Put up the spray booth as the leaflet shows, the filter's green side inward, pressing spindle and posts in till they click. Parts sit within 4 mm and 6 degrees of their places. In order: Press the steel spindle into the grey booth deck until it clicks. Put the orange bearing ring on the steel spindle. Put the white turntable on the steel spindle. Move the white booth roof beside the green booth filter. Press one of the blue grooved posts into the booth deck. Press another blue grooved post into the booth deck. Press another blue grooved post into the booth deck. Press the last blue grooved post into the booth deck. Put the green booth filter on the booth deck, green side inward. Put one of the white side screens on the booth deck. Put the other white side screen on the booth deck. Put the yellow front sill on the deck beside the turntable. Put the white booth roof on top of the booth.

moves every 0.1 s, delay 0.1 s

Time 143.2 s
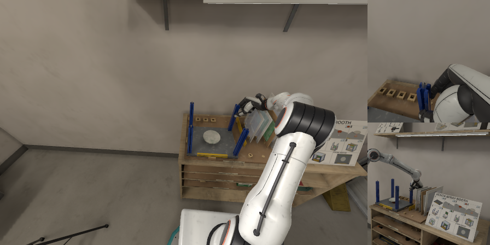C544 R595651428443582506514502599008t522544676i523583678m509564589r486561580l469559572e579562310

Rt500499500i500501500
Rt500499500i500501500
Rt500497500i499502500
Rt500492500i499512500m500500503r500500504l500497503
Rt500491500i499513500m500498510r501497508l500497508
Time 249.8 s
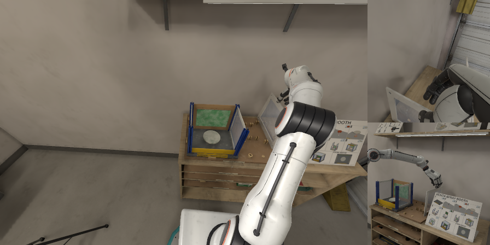C544 R667625429498590543600501503026t521543676i529590678m506590677r483591673l461594656e579562310

hold
R498498499
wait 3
R500503499
R500508498
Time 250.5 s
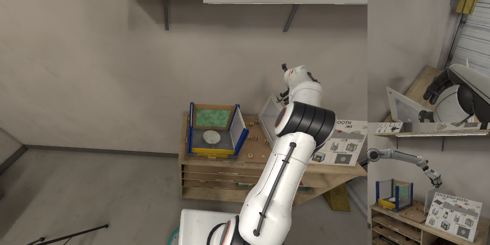C544 R667625429498590543600501503026t521543676i529590678m506590677r483591673l461594656e579562310

R500516498
R500522497500501500500
R500528497
R500530497
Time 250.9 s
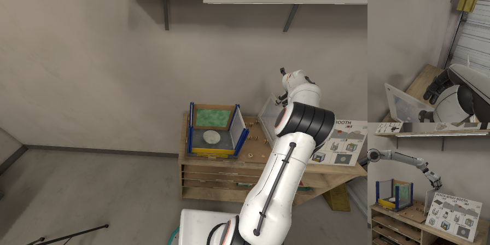C544 R667632429498590543600501502026t521543676i529590678m506590677r483591673l461594656e579563311

R500528498500501500500
R500523498
R500517498
R499514498
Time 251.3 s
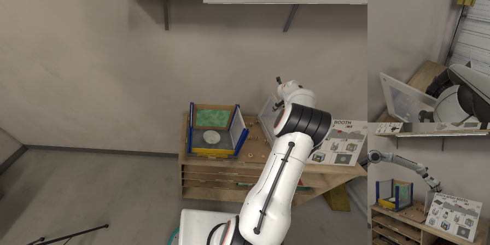C544 R668644429498590543600501501026t521543676i529590678m506590677r483591673l461594656e580565312

R499510499
R499507499
R499504499
R499502499
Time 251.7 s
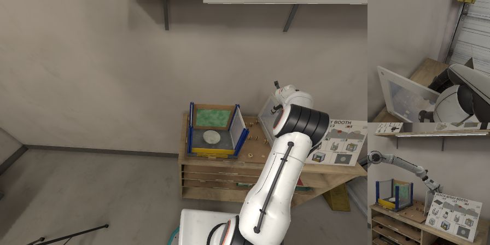C544 R668650429498590543600501501026t521543676i529590678m506590677r483591673l461594656e581566313

R499501499
hold
Rt500502500i500499500m500498500r500497500l500496499
Rt500504500i500496500m500496500r500495500l500494499
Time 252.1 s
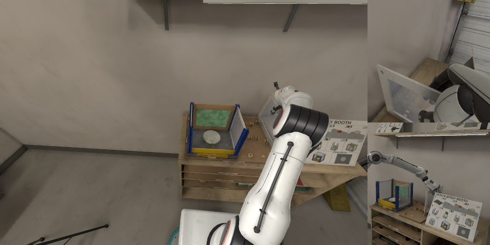C544 R668651429498590543600501501026t521543676i529590678m506590677r483591673l461594656e581566313

Rt500504500r500495500l500494500
Rt500504500i500496500m500496500r500495500l501495500
Rt500504500i500496500m500496500r500495500l501495500
Rt500504500i500496500m500496500r500495500l500495500
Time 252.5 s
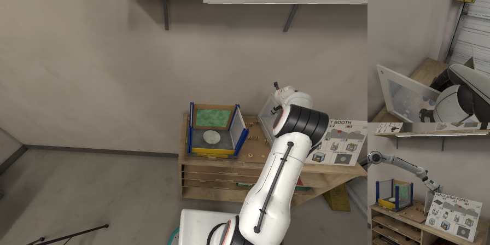C544 R668651429498590543600501501018t522547676i529586678m506586677r483585673l461587655e581566313

Rt500504500i500496500m500496500r500494500l500496500
Rt499504500i500496500m500496500r500495500l500495500
Rt499504500i500496500m500496500r500494500l500495500
Rt500504500i500496500m500496500l500496500
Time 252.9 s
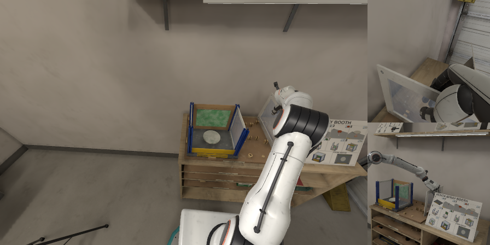C544 R668651429498590543600501501007t522552677i529581678m506580677r483578673l461581655e581566313

Rt500499500i501500500m500496500
Rt500499500m500496500
Rt501508498i500496499m500500499l500499500
Rt502523492i499489496m500498498
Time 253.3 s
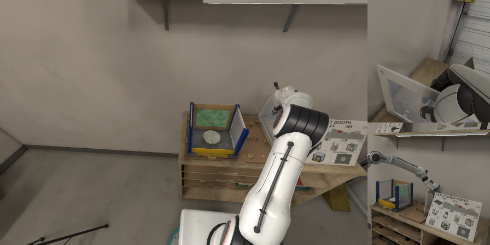C544 R668651429498590543600501501005t521552677i530580678m506576678r483574673l461577655e581566313

Rt504535486i498483493m500494496
Rt504536484i498480492m500491496r500494497
Rt504534485i499480492
Rr501493497
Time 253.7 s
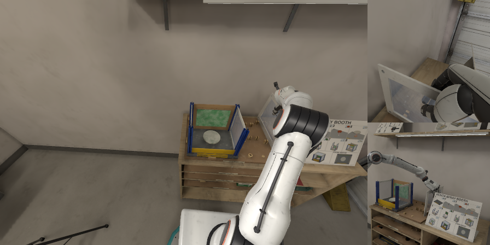C544 R668651429498590543600501501000t521557676i529579678m506577677r482574673l461576655e581566313

Rr501495498
Rr501496498
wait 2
R499495499
R500492499
R499487498
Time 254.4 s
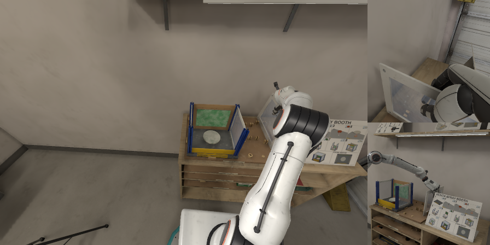C544 R668651429498590543600501501000t522557676i530579678m505576677r482573672l461576655e581566313

R499483498499499500500
R497478497498497499500
R494476495497496497500
R490475493496494496500t502533485i498479491
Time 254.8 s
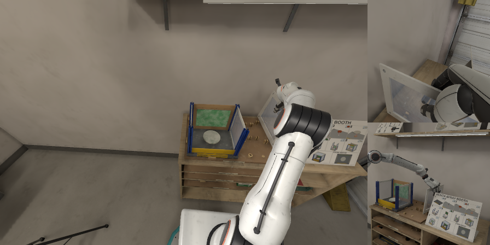C544 R667644428498591542600501503000t522557676i530579678m505576677r482573672l461576655e580564312

R488475492494492495500
R485477490492490494500
R482479488491489493500
R480480487490488492500
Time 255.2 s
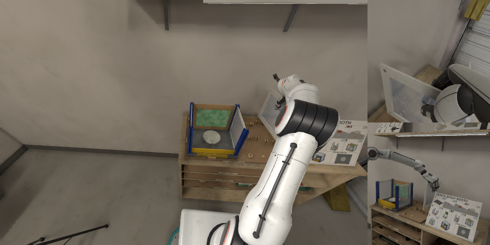C544 R663635424501594533599494515000t522557676i529579678m505576677r482573672l461576655e576558308

R480481487489487492500
R479481487489486492500
R480481486490487492500
R479481486490487491500
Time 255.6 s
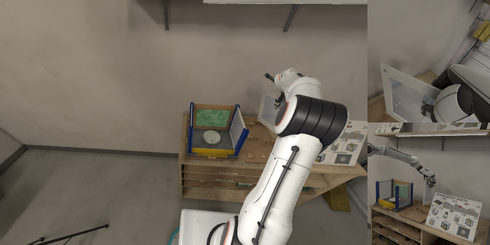C544 R655627418508598519593485535000t522557676i529579678m505576677r482573672l461576655e570551302

R479482487490487491500
R479482487490487492500
R479482486490487492500
R479482486490487491500
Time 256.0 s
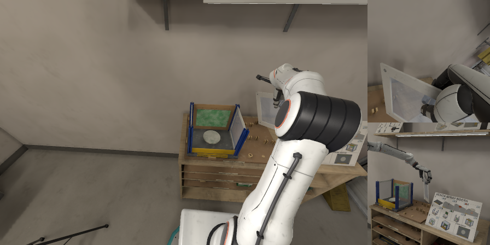C544 R646620412520598507581480555000t522557676i529579678m505576677r482573672l461576655e563545295

R479482486490487491500
R479483486490487492500
R480483486490488491500
R479483486490488491500
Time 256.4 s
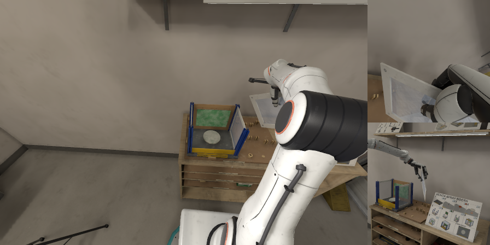C544 R638612406533594497566479572000t522557676i529579678m505576677r482573672l461576655e558540287

R479483486490488491500t501532486i499478491
R479484485490487491500
R479484485490487490500
R479483485490488490500
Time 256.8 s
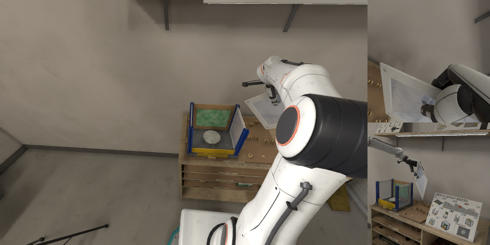C544 R630605400548587491548482586000t522557676i530579678m505576677r482573672l461576655e552536279

R479484485490488490500
R480484485490488490500
R480484484491488490500
R480484484491488490500
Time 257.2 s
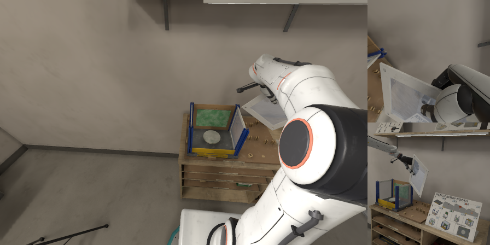C544 R621598394563577489528490595000t522557676i530579678m505576677r482573672l461576655e548534270

R480484484491488489500
R480485484491488489500
R480485484491488489500
R480485484492488489500
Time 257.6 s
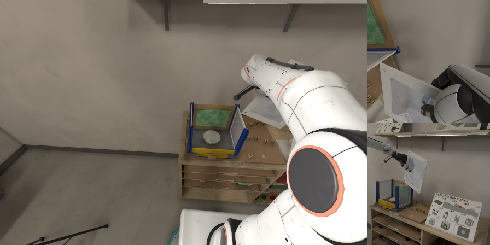C544 R613591388577564493509499600000t522557676i530579678m505576677r482573672l461576655e545532259

R481485484492488489500
R481485484492489489500
R481487485492489488500
R481491487492489488500
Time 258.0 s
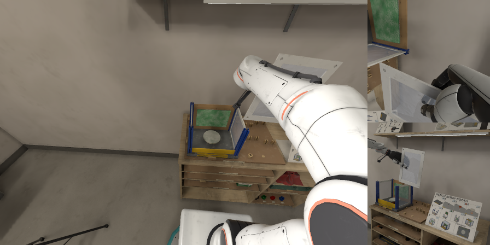C544 R605584382587549502492511599000t522557676i530579678m505576677r482573672l461576655e543533247

R482495489492489489500
R483500492491490489500t500532486m501491495
R484505495490490489500
R483511498489490489500
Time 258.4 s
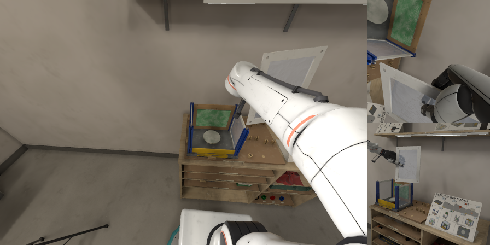C544 R597581378594533512479526594000t522557676i530579678m506576677r482573672l461576655e544534239

R484513500489490489500
R485516502489491489500
R485517502489491490500
R485517502489490490500
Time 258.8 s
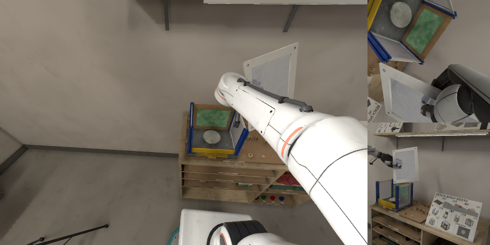C544 R590586378596519522471546584000t522557676i530579678m506576677r482573672l461576655e545534238

R486516501489490489500
R486517501489490489500
R486517501490490489500
R486517501490490489500
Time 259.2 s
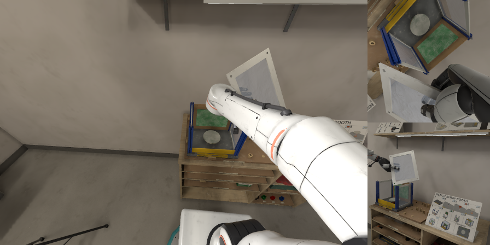C544 R583593380594508534469565570000t522557676i530579678m506576677r482573672l461576655e546533241

R486516501490490489500
R486516502490490489500
R486516502490490489500
R486516501490490489500t499532486i498478490
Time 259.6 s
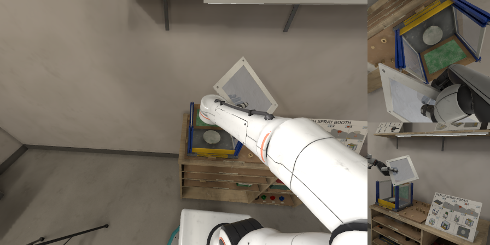C544 R576600382588499548472580553000t522557676i530579678m506576677r482573672l461576655e546533244

R486516501490490488500
R487516501490490488500
R487516502490490489500
R487516501490490489500
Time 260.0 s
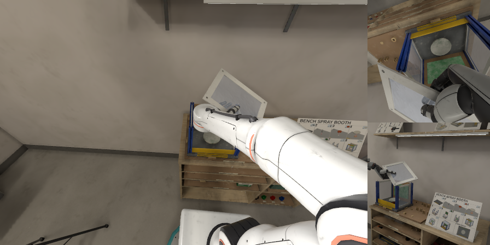C544 R570607384579493561481591536000t521556676i529578678m506576677r482573672l461576655e546533248

R487515501491489488500
R487515501491489488500
R487516501491490488500
R488514502492491490500
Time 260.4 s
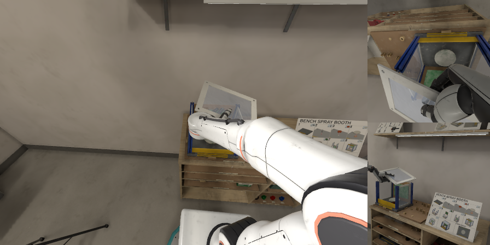C544 R563614386566490574494598519000t521556676i529578678m506576677r482573672l461576655e545532252

R490512502493492491500
R492510501494493492500
R493508500496494494500
R495505500498496496500
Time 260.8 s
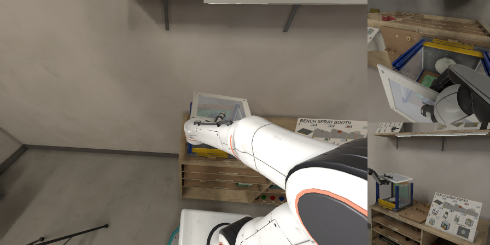C544 R557620387555490583507599508000t521556676i529578678m506576677r482573672l461576655e543532257

R498503500498497497500
hold
hold
hold
